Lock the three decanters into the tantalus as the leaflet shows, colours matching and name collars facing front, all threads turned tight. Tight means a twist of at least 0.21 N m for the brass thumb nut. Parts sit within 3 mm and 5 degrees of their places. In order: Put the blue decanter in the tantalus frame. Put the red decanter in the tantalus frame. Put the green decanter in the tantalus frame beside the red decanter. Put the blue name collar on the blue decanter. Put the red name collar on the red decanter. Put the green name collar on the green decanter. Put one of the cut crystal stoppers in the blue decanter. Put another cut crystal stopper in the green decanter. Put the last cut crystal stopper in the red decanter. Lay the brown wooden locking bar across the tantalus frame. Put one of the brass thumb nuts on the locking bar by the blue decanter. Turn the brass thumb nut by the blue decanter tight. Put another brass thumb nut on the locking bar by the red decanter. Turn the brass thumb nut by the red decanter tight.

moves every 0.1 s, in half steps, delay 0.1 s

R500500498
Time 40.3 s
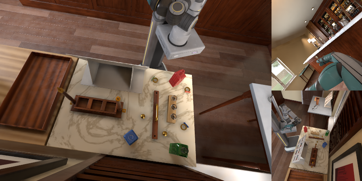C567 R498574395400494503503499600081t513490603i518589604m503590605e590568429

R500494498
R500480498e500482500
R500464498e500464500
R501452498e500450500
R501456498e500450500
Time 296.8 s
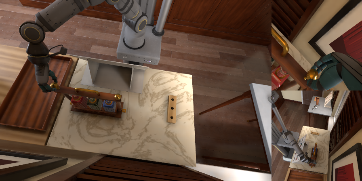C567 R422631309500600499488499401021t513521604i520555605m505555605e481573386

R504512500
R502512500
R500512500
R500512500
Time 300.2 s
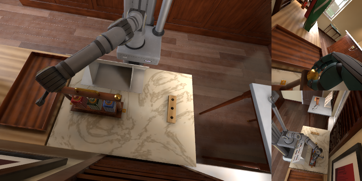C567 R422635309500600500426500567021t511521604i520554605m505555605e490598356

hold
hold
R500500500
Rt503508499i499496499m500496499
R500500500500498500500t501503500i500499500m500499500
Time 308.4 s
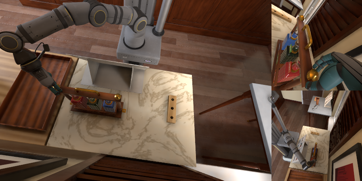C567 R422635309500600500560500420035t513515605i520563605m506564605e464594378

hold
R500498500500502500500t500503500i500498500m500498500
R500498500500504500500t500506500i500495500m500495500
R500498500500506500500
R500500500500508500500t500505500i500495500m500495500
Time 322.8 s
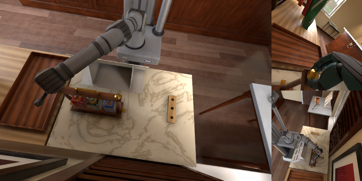C567 R422635309500600500427500568021t513522604i521554605m505555605e490598356

Ri498492498
Rt502511497i498493498m500494498
R502498498502498500500t501504499i499497499m500498499
R502498498500492500500t500499500i501500500m500501500
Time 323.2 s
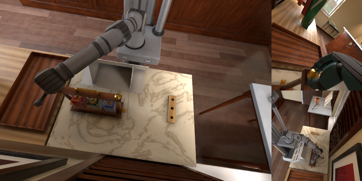C567 R422635309500600500426500568022t513521604i521555606m505556606e490599356

R502498498500472500500t500498500i500501500m500501500
R502498500500444500500t500498500i500501500m500501500
R502498500500410500500t500497500i500502500m500502500
R502500502500380500500t500495500i500506499m500505499
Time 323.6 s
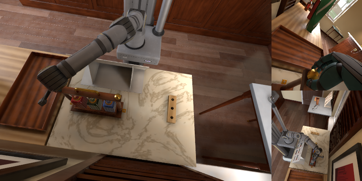C567 R422635309500600499410501543027t513519604i521558606m505559606e497591358

R502502502500362500500t500495500i500507499m500505499
R504504502500352500500t500497500i499505500
R504504500500350500500t500499500
R504502500500348502500
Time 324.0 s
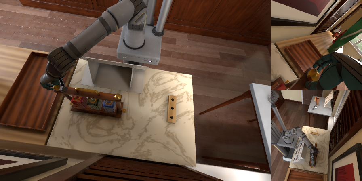C567 R422636309503600501405503468036t513515604i520564606m505563605e501574372

R502498500498350502500
R500492500496352504500
R498490500496354502500
R496490498494352502500
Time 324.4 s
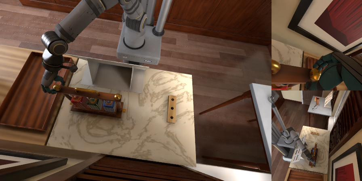C567 R423636309501600503456503410036t513515604i520564606m505563605e489570384

R496492496494348500500
R496494496494348498500
R496494500494362496500
R498496502496382496500
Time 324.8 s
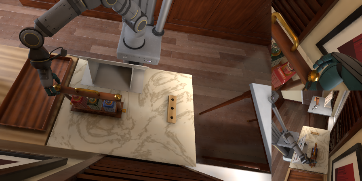C567 R423635308499600502523502403036t513515604i520564606m505563605e472580384

R498498504496416498500
hold
hold
hold
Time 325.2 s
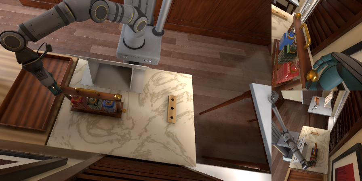C567 R422635309500600500556500417036t513515604i520564606m505563605e465591380

hold
hold
R500500500500502500500t500502500i500497499m501499500
R500500500500504500500t500505500i500494499m501496500
R500500500500506500500i500495500
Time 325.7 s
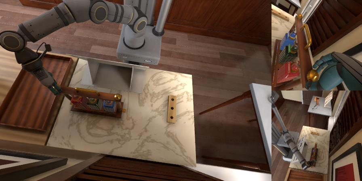C567 R422635309500600500556500417034t513516604i520562605m505563605e465591380

R500500500500506500500t500504500i500496500m500496500
R500500500500508500500t500504500i500496500m500496500
Rt500499500i500495500m500496500
R500498500500508500500m500496500
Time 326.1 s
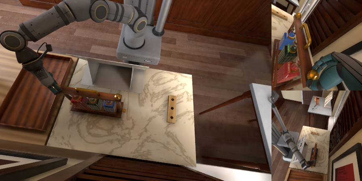C567 R422635309500600500553500415024t513520605i520556605m506557605e465589380

R500500500500512500500t500501500i500501500m500501500
R500498500500532500500t500507499i499499499m500499499
R500498500500556500500t501512498i499496499m499497499
R502498498500590500500t501514496i499493498m499494498
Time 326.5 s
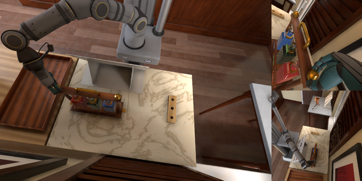C567 R422635309500600500541500409023t512521604i520556605m506556605e468584382

R502500498502616500500
R502500500500634500500t501514496i499493498m500494498
R500500500500640500500t502514497i499494499
R500500502500644502500
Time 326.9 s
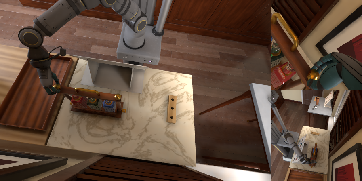C567 R422636309501600501477501403021t511522604i520555605m505556605e482572386

R500500502500644502500t503513497
R500500500498644502500
R500498500498644502500
R500498500500644504500
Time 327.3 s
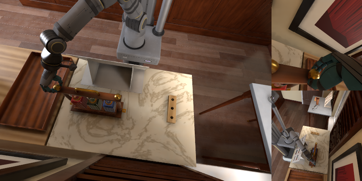C567 R422636309502600501421502438021t512523604i520556606m505557605e496570379

R500498500502646506500
R500496500504646506500
R502496500504644506500
R502498498502630504500
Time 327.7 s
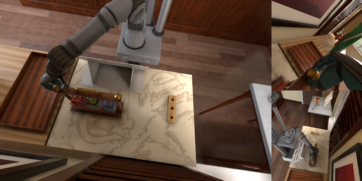C567 R422635309502600499402502520021t513522604i520556606m505556605e501582364

R502498500502608504500
R504500500502570502500
R504500502502538500500
hold
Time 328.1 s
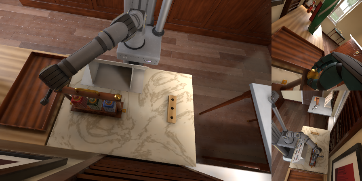C567 R422635309500600500422500563021t512522604i520555606m505556605e493595356

hold
hold
hold
R502498500500496500500t501509498i499494498m500495498
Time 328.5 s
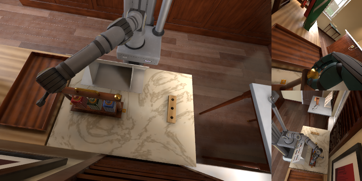C567 R422635309500600500424500564021t513522604i520556606m505556605e492596356

R502498500500490500500t500503499i500498499m500498499
R502498500500468500500t500499500i500501500m500501500
R502498500500442500500t500499500i500501500m500501500
R502498500500408500500t500498500i500502500m500502500
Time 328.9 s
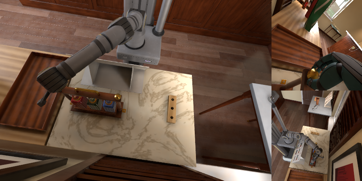C567 R422635309500600500419500558024t513521604i520557606m505558605e496592358

R500500500500382500500t500498500i500502500m500502500
R502502502500364500500t500495500i500506500m500506500
R502502502500354500500m500504500
R504502500500352500500
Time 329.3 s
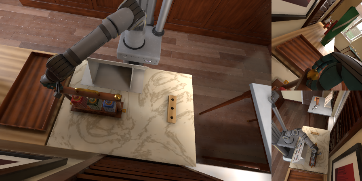C567 R422636309501600500400501492033t513517604i520562606m505563605e502576369

R502500500498350500500i500501500
R500496500498352500500
R498492500496352502500
R498490498494352502500
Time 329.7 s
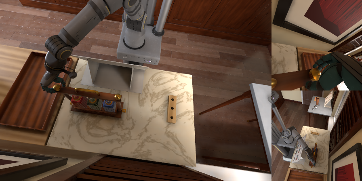C567 R423637309502600502429503430035t513516604i520564606m505563605e491570383

R498490496494350500500
R496492496494350500500
R496494498494352498500
R496496500494368496500
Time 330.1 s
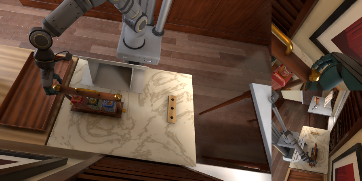C567 R423636309499600502509502400035t513515604i520563606m505563605e475577385

R496498502496390496500
R498500504496426498500
R500500504498460498500
hold
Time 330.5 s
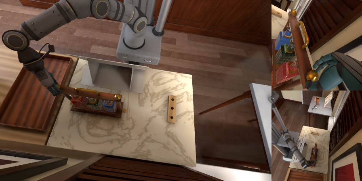C567 R422635309500600500555500416035t513515604i520563606m505563605e465590380

hold
hold
hold
R500500500500502500500t500503500i500496500m500498500
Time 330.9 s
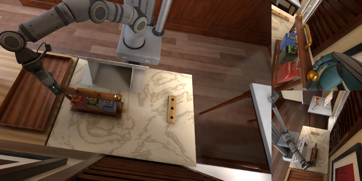C567 R422635309500600500556500417035t513516604i520563606m505563605e464591380

R500500500500504500500t500505500i500494500m500495500
R500500500500506500500i500494500
R500500500500506500500t500504500i500494499m500495500
R500498498500508500500t499499500i500494499m500495500
